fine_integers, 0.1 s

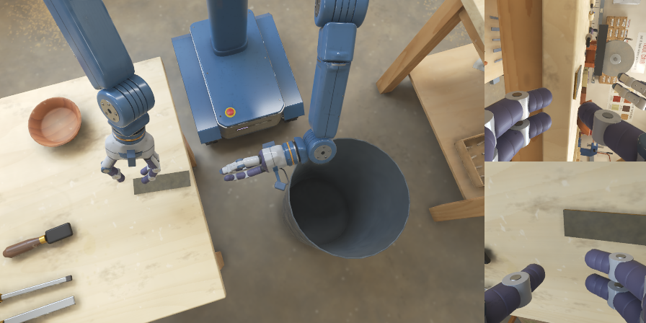R 582 -400 977, 30 -30 -91, 13 95 -27, 33, tips 0 -26 146, 12 24 147, -12 24 147. L 615 -193 882, -3 -99 -16, 0 -16 99, 22, tips 0 20 146, 12 -19 147, -12 -19 147. Camera 795 -213 1733, -22 7 -97, 29 96 0
58201,-40027,97653,1156,27904,-4199,3325,0,-2585,14569,1151,2450,14659,-1151,2450,14659,61491,-19297,88227,17269,-268,-255,2172,0,1978,14552,1152,-1904,14692,-1151,-1904,14692

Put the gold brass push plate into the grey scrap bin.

58354,-42523,96096,1167,27909,-4197,3289,0,-2580,14575,1151,2425,14666,-1151,2425,14666,61504,-19351,88194,17270,-267,-260,2212,0,2007,14560,1151,-1871,14702,-1152,-1871,14702
